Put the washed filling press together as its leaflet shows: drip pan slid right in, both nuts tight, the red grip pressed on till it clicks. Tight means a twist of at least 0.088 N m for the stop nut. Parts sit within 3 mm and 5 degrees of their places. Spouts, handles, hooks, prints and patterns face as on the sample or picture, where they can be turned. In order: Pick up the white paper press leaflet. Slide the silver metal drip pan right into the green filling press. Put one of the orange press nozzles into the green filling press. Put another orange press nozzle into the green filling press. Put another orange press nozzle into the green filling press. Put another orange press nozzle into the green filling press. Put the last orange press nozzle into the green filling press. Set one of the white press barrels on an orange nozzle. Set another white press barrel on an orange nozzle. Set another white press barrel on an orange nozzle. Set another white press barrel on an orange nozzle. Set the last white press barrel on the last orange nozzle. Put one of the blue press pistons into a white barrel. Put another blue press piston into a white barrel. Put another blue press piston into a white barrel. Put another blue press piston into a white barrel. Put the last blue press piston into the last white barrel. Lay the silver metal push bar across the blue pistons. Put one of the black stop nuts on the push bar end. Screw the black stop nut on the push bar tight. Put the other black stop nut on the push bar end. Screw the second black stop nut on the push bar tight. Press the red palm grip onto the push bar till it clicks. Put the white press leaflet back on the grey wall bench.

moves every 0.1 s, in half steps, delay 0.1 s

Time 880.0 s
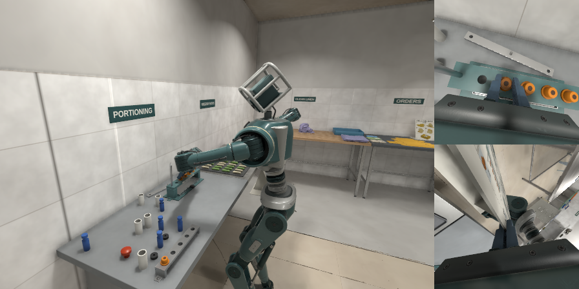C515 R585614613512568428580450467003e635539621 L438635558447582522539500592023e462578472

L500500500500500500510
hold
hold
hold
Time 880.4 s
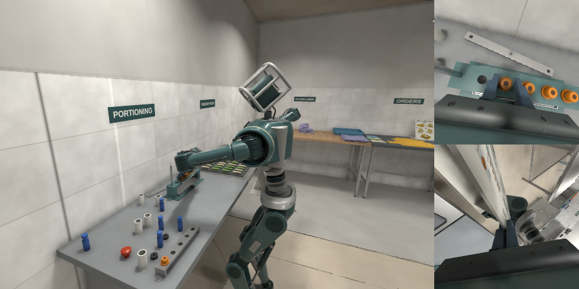C515 R585614613512568428580450467003e635539621 L438635558447582522539500592033e462578472

hold
L502492498
L504480496
L504470484500494500500
L503466462500486498507
L502470434500476498500
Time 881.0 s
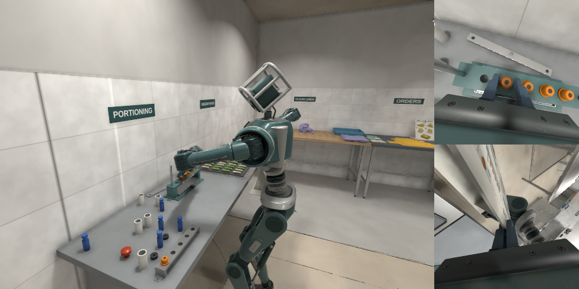C515 R585614613512568428580450467003e635539621 L439630555446582521536500593033e461576469

L498478406500468500500
L497486390500462500500
L499490384500460500500
L501494382498460500500
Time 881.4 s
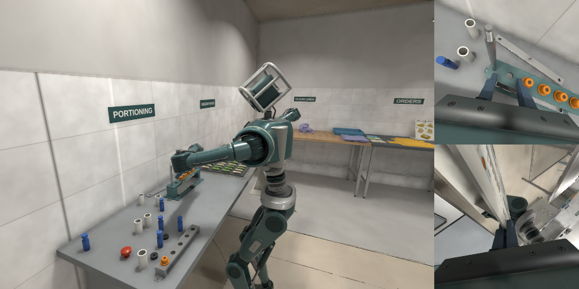C515 R585614613512568428580450467003e635539621 L438626535443582508512499599040e461575454

L501498382498460500500
L501500382500460500500
L503502382500462500500
L505502382498462500500
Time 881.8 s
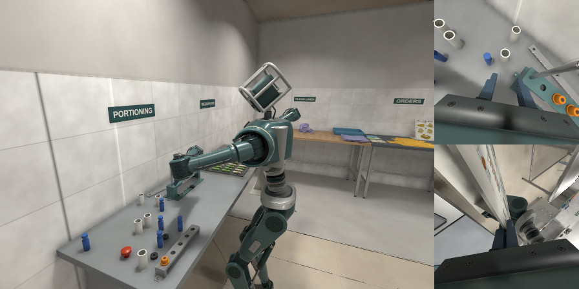C515 R585614613512568428580450467003e635539621 L439625510443582491483499599040e464574438

L505502384498460500500
L507504384498460498500e532486429
L509506382500460498500e538482427
L509504384500462500500
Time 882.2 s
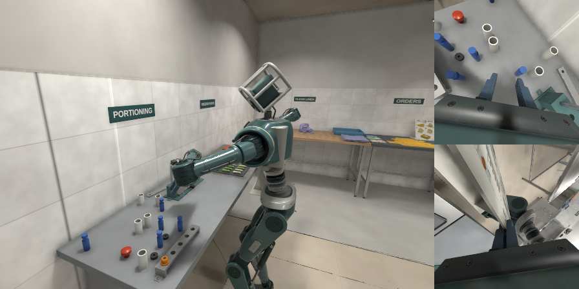C515 R585614613512568428580450467003e635539621 L440625487448582476459500591040e469573426

L511506384498462500500
L509506384498460500500
L511508386500460500500
L513510386500462500500
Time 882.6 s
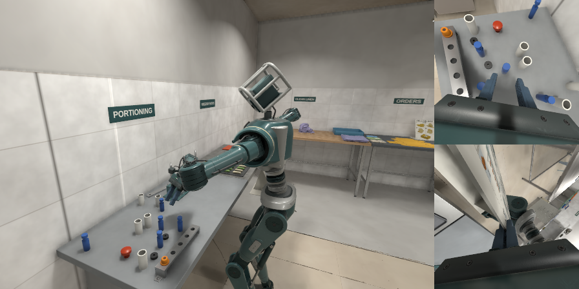C515 R585614613512568428580450467003e635539621 L442627462457582462434500575040e480569410

L515510386500462500500
L515510386498462500500
L517512388498462500500
L517514388500460500500
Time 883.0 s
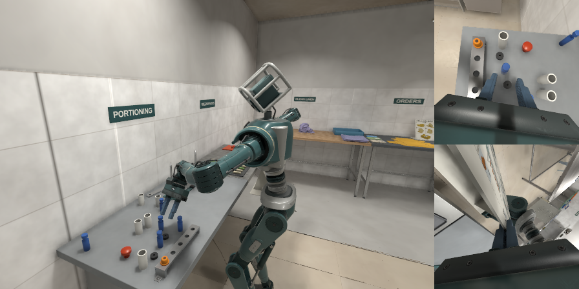C515 R585614613512568428580450467003e635539621 L446629435471582450414500550040e496563397

L519516388500460500500
L519522394500464500500
L519526404500466500500
L516526430500474500500
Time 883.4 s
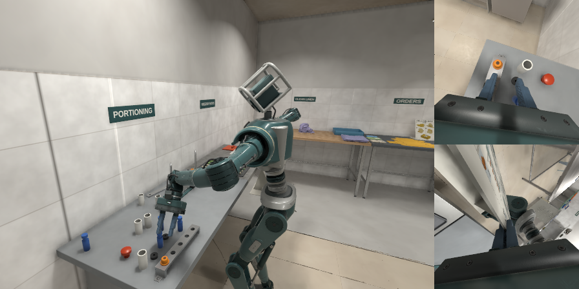C515 R585614613512568428580450467003e635539621 L449633411486582444403500524040e505558391

L509524460498486500500
L504518484498494500500
L502508496500498500500
L500502500
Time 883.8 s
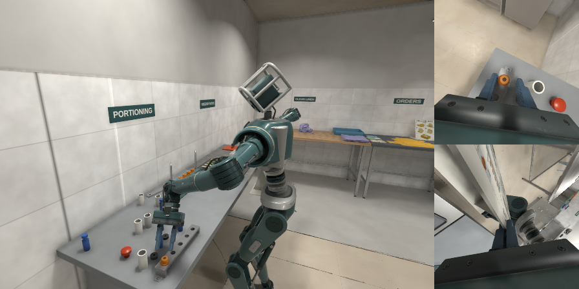C515 R585614613512568428580450467003e635539621 L451638403492582443401500514040e506558391

hold
hold
L500504498
L500512494
L500524490
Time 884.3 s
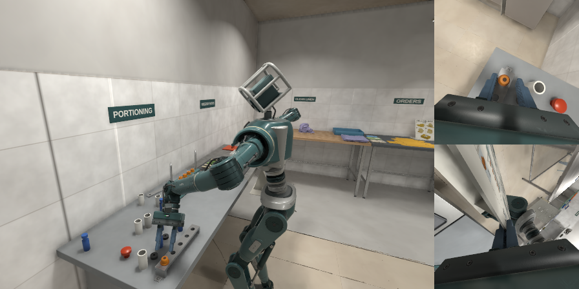C515 R585614613512568428580450467003e635539621 L451639403492582443401500514040e506558391

L498534488
L498534490
L500526492
L500516496
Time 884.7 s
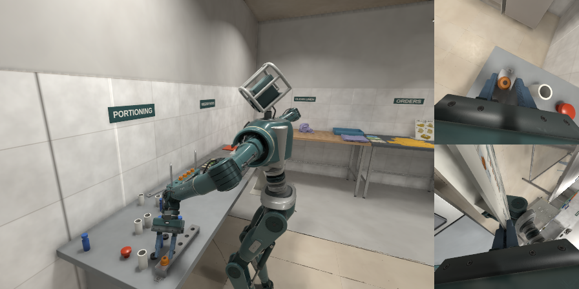C515 R585614613512568428580450467003e635539621 L451645401492582443401500514040e504559392

hold
hold
L500500500500500500479
hold
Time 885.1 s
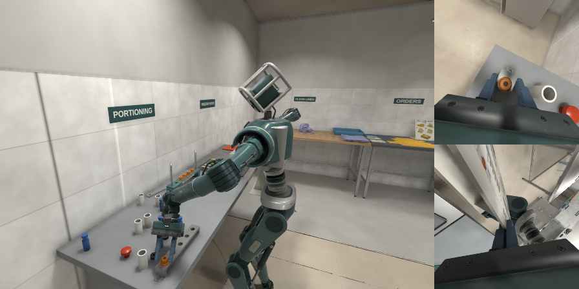C515 R585614613512568428580450467003e635539621 L451647400492582443401500514040e504560392

hold
hold
hold
L500492500
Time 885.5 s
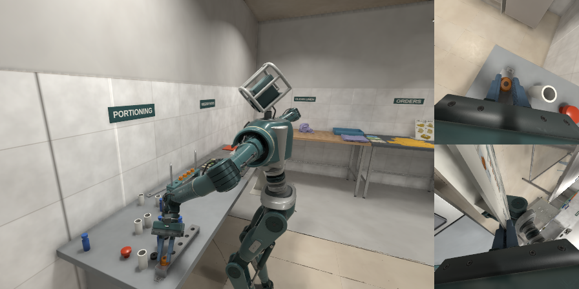C515 R585614613512568428580450467003e635539621 L451647400492582443401500514023e504560392

L500480500500500500495
L500466500
L500456500
L498454510500504500500
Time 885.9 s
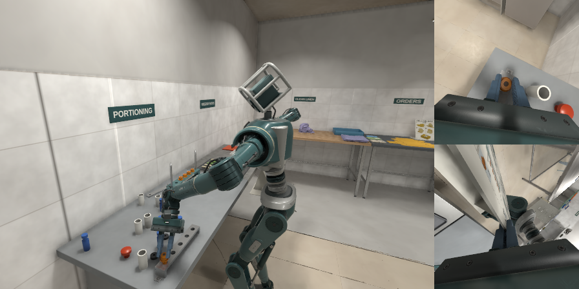C515 R585614613512568428580450467003e635539621 L451641400492582443401500514023e505558391

L495456528500512500500
L493460556500520500500
L486464582500528500500
L481470600500534500500
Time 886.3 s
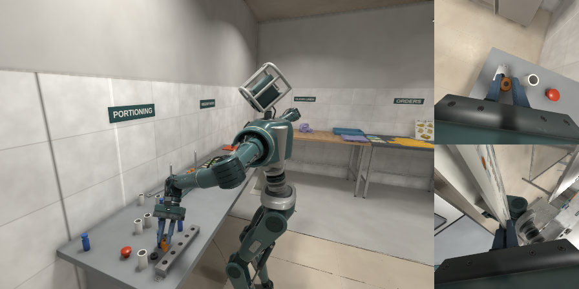C515 R585614613512568428580450467003e635539621 L449631412484582445404500528023e506557391

L483476608500536500500
L485480612500536500500
L485482612500536500500e441524534
L485484612500536500500e439522540
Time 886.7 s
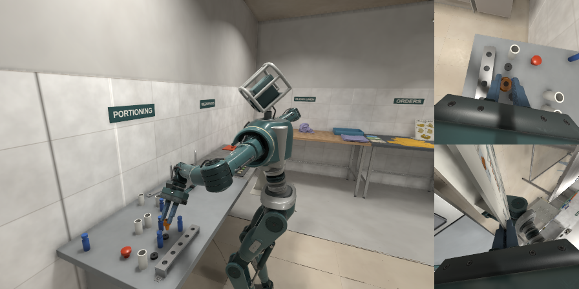C515 R585614613512568428580450467003e635539621 L446626435470582451415500553023e495563397

L487484612500536500500e439520544
L491486612500536498500
L491486614500536500500
L491488614502536500500
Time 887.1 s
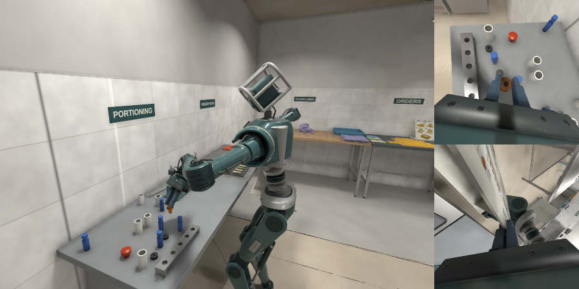C515 R585614613512568428580450467003e635539621 L444623460458582461432501574023e481568408

L493490614502536500500
L493492614500536500500
L493492614500536500500
L495492614500536500500e456504577
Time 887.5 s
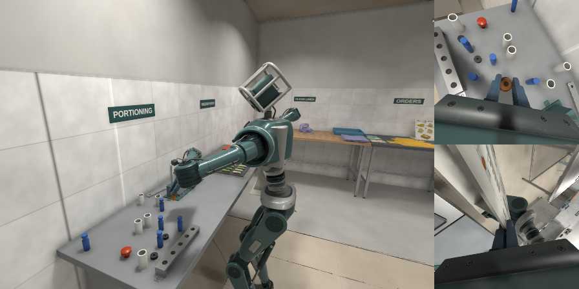C515 R585614613512568428580450467003e635539621 L442621485449582473454501589023e470572424

L497494616502536500500
L495496616502536500500
L495496616500536500500
L493498614500536500500
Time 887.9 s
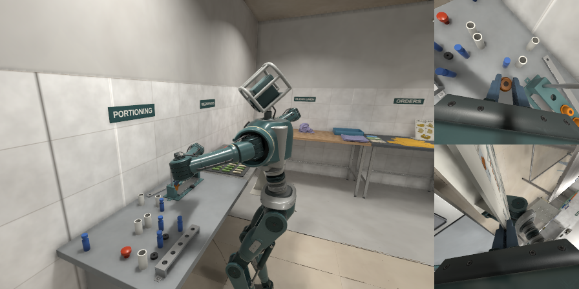C515 R585614613512568428580450467003e635539621 L441620507445582486476500597023e464573437

L493500616502536500500
L487506614502536500500
L481510612502536500500
L473514597500534500500
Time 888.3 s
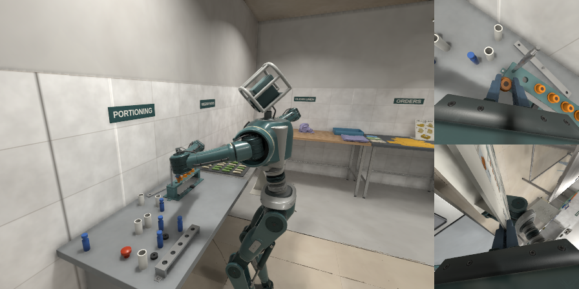C515 R585614613512568428580450467003e635539621 L439620532443582501503500600023e460573455

L464518573500528500500
L469520545502520500500
L481522520502510500500
L492518504
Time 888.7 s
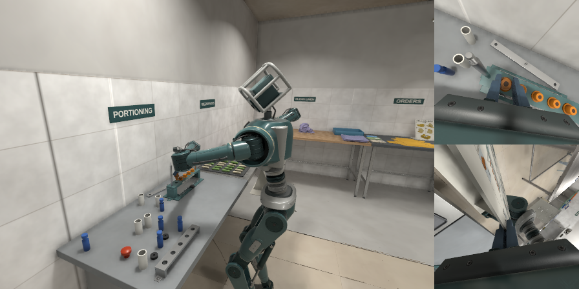C515 R585614613512568428580450467003e635539621 L433624546444582512521500598023e460574464

L496508500500502500500
hold
hold
hold
hold
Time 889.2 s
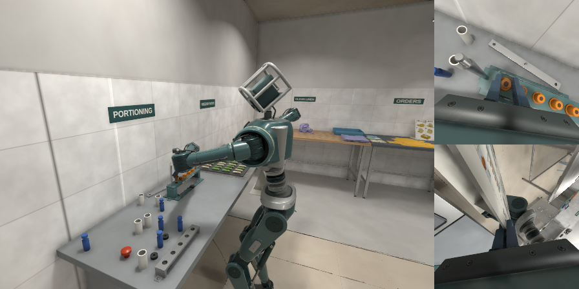C515 R585614613512568428580450467003e635539621 L432626546444582513523500597023e460575464

L500502498
L500506498
L500510500
L500512500
L500512500
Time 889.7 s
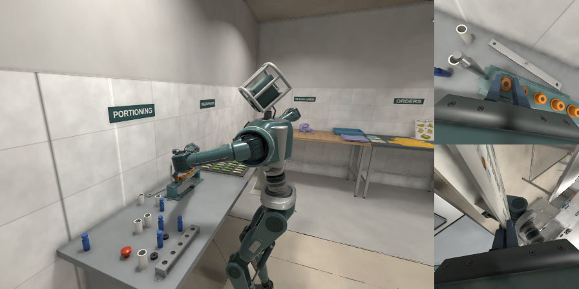C515 R585614613512568428580450467003e635539621 L432627546444582513522500597023e461576464

L500512500
L500512500
L498510500
L498510500
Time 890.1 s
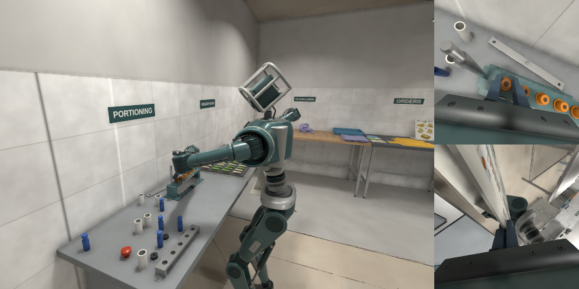C515 R585614613512568428580450467003e635539621 L432630546445582513522500597023e461577464

L500510500
L500512500
L500512500
L500510500
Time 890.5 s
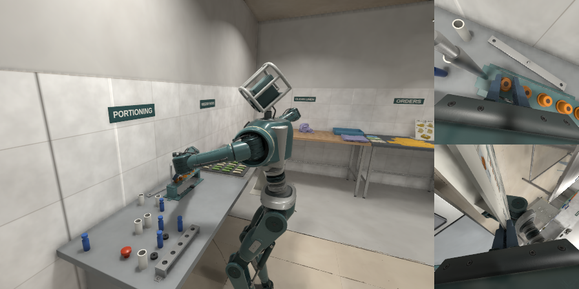C515 R585614613512568428580450467003e635539621 L432632546444582513522500597023e461578464

L500510500
L500510500
L500512500
L500512500
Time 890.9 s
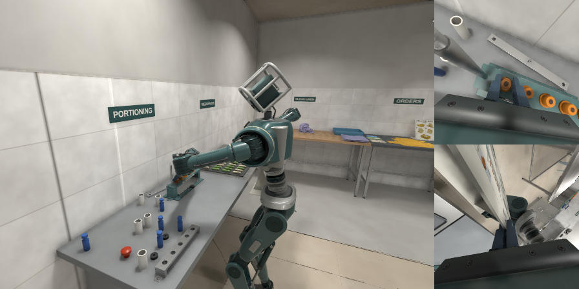C515 R585614613512568428580450467003e635539621 L432635546445582513522500597023e461579465

L500512500
L500514500
L500500500
hold
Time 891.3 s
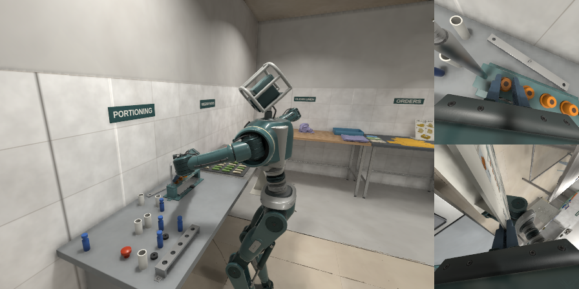C515 R585614613512568428580450467003e635539621 L432635546444582513522500597023e462579465

hold
hold
hold
hold
L500502500500500500510
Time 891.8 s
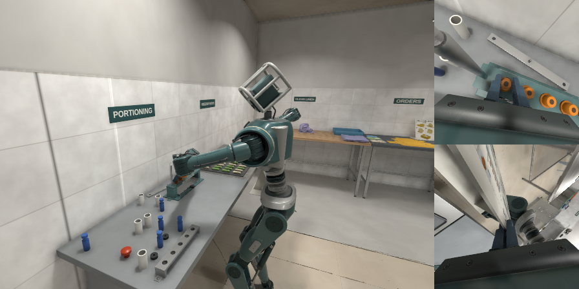C515 R585614613512568428580450467003e635539621 L432635546445582513522500597023e461579465

hold
hold
hold
L500496500
L502484498
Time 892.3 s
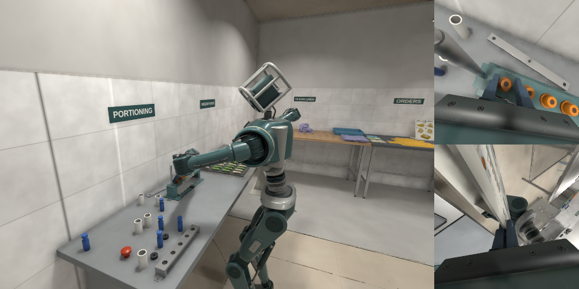C515 R585614613512568428580450467003e635539621 L432635546445582513522500597033e461579465

L506476496
L514474494
L522476487500502500500
L531472467500504500500
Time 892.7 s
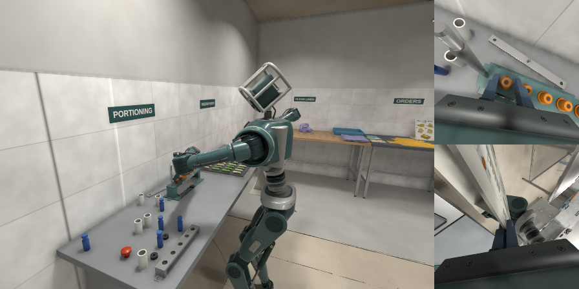C515 R585614613512568428580450467003e635539621 L434631545444582513523500597033e461578464

L529468447500506500519
L510468424500508500500
L484476412500510500500
L458490409500510500500
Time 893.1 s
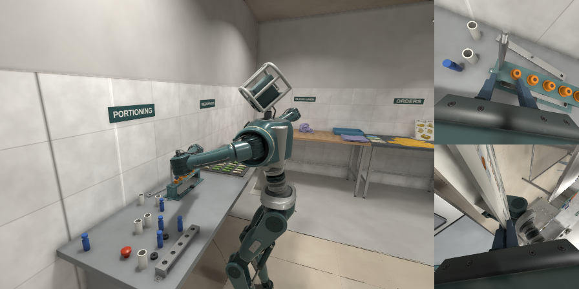C515 R585614613512568428580450467003e635539621 L439624534445582515527500596047e461574451

L440504414500510500500
L428518424500508500500
L426532436500508500500
L437546458500508500500
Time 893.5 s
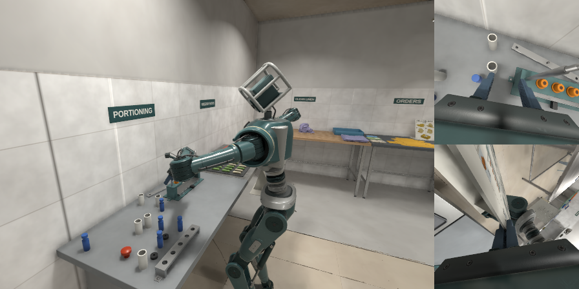C515 R585614613512568428580450467003e635539621 L427624516446582519534500594052e466571431

L453550477500506500500
L474542493500504500500
L490528500
L498514502
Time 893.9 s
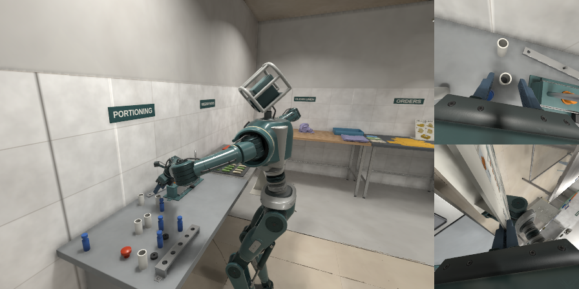C515 R585614613512568428580450467003e635539621 L416635510447582522538500592052e468574428

hold
hold
L496508504
L490518506
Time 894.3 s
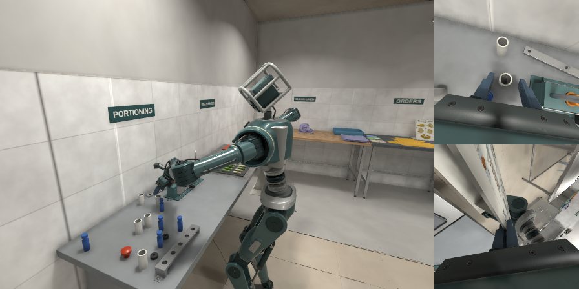C515 R585614613512568428580450467003e635539621 L416636510447582522538500592052e468575429

L490530506500502500500
L490536504
L494540504
L496538502
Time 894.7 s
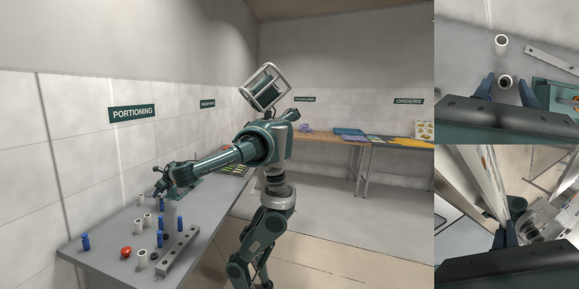C515 R585614613512568428580450467003e635539621 L414643512447582523539500592052e468578432

L498534502
L498526500
L498514500
hold
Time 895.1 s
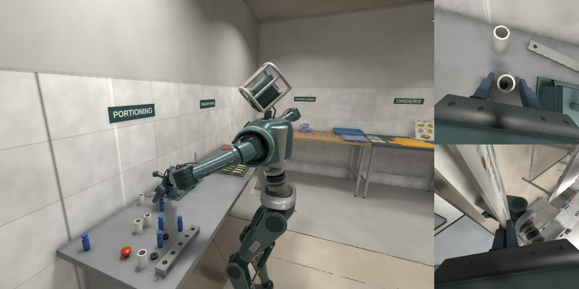C515 R585614613512568428580450467003e635539621 L413649512447582523539500592052e468580433

hold
L502500500500500500475
hold
L500500500
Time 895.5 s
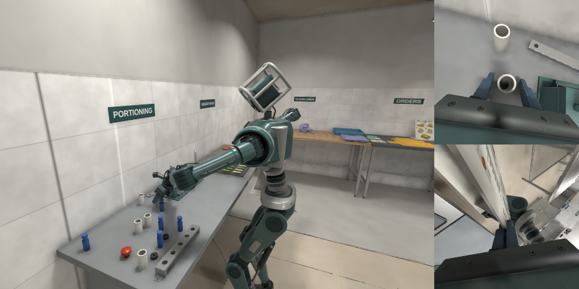C515 R585614613512568428580450467003e635539621 L413649512447582523539500592052e468580433

hold
hold
hold
hold
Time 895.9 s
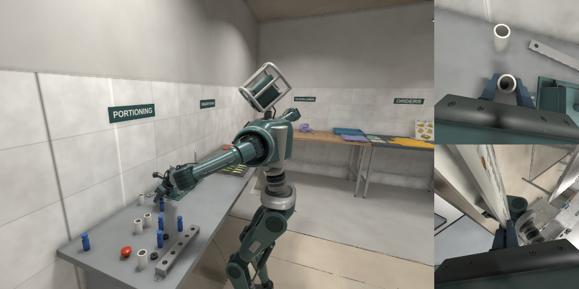C515 R585614613512568428580450467003e635539621 L413649512447582523539500592031e468580433

hold
L500498500
L500486500500500500495
L500472500
L508456500498502500500
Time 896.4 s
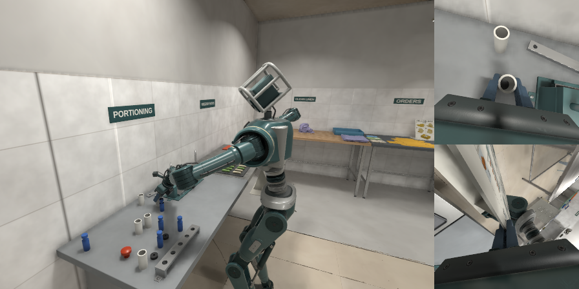C515 R585614613512568428580450467003e635539621 L413646512447582523539500592031e468579432

L520442503500504500500
L540428513500506500500e498466484
L559424524500508500500e496466492
L571428540500510500500
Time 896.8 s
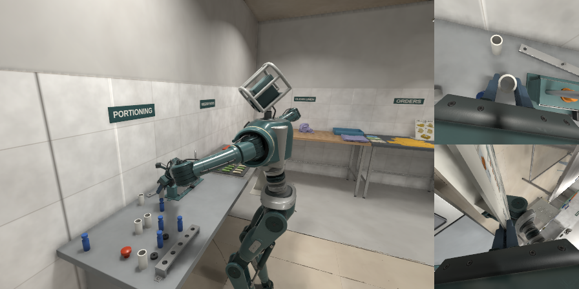C515 R585614613512568428580450467003e635539621 L420634514448582524542500591031e468574430

L575438554500510498500
L574448568500510498500
L568456578500510500500
L562462586500510500500
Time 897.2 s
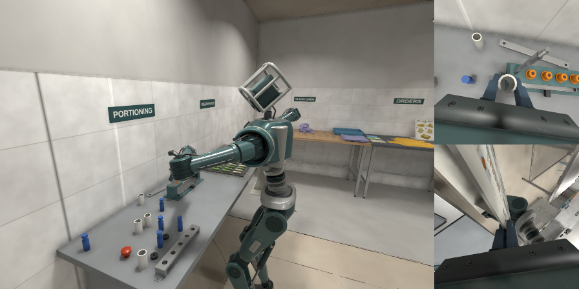C515 R585614613512568428580450467003e635539621 L436621526450582528549500587031e465570434

L556468594500510500500
L545474599500510500500
L537478603500512500500
L531484607500510500500
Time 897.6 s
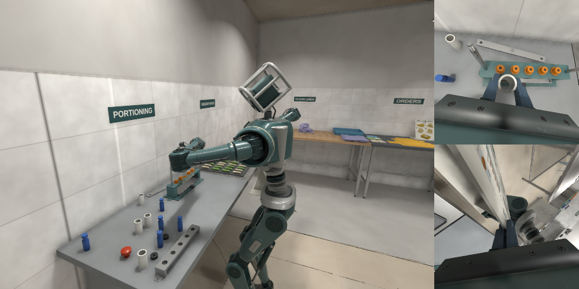C515 R585614613512568428580450467003e635539621 L448614549453582532557500583031e459569458

L525490609502510500500
L519496611502510500500
L513500610500510500500
L507508612500510500500
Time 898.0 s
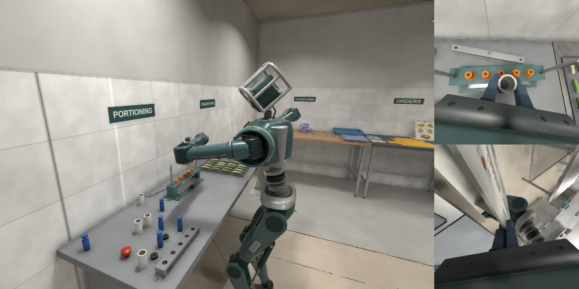C515 R585614613512568428580450467003e635539621 L452613573455582535562500578031e461569480

L501516606502512502500
L500528586502510502500
L500536562502508500500
L501536532
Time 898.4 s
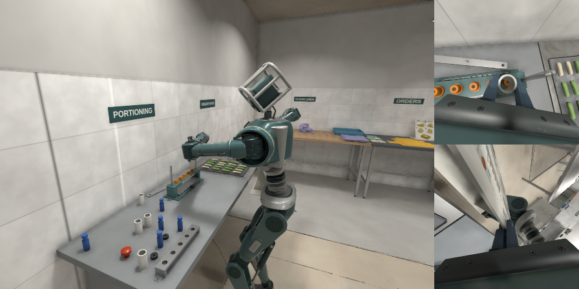C515 R585614613512568428580450467003e635539621 L453617591457582538567500574031e466570494

L500530510
L500516500
hold
hold
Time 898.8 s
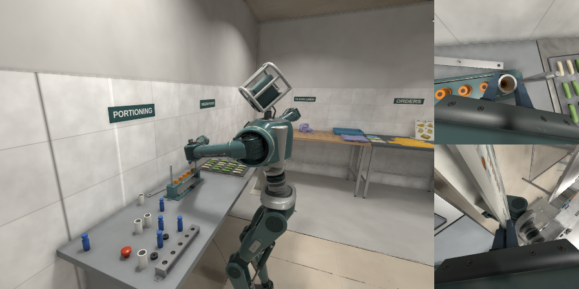C515 R585614613512568428580450467003e635539621 L453622594458582539568500573031e469573498

hold
hold
L498500498
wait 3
L500502500
L500506502
